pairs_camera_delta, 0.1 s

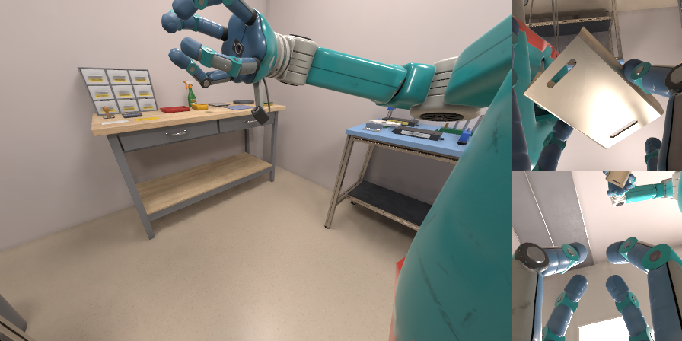R -74 -137 175, -68 30 -67, 44 -56 -70, 26, tips 0 -20 123, 19 0 123, 0 20 123, -20 0 123. L -343 48 -189, 56 24 79, -82 30 49, 57, tips 0 34 122, 75 0 122, 0 -36 123, -75 0 122. Base. Head -46 28. Camera 1117, 0 -89 -46

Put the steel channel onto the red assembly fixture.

R: position x=+0 y=+0 z=+1 grip=+1 thumb thumb_x=+0 thumb_y=+0 thumb_z=-1 index index_x=+0 index_y=+0 index_z=+0 middle middle_x=+0 middle_y=+0 middle_z=+0 ring ring_x=-1 ring_y=+0 ring_z=+0 | L: position x=-12 y=+14 z=-19 rotation rx=-3.3 ry=-1.7 rz=-0.1 grip=-15 thumb thumb_x=+0 thumb_y=-35 thumb_z=-18 index index_x=+0 index_y=+0 index_z=+0 middle middle_x=+0 middle_y=+48 middle_z=-31 ring ring_x=+0 ring_y=+0 ring_z=+0 | base forward=+0 left=+0 turn_left=+0.0
